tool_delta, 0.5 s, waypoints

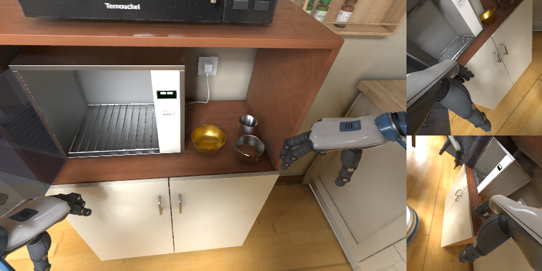R 333 482 363, 1 100 4, -92 0 40, 126, tips 21 -7 177, 34 140 178, 9 140 178, -14 57 94, -30 55 85. L -323 631 221, 0 100 1, -23 1 -97, 136, tips 21 16 175, 30 -149 177, 6 -149 178, -18 -150 173, -40 -147 146. Camera 1445, 5 71 71, 100 -6 0

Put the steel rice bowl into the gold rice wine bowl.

R473632536502480527500t499500500m500500500r500500500l501500500 L500500500t500500500i500500500m500500500
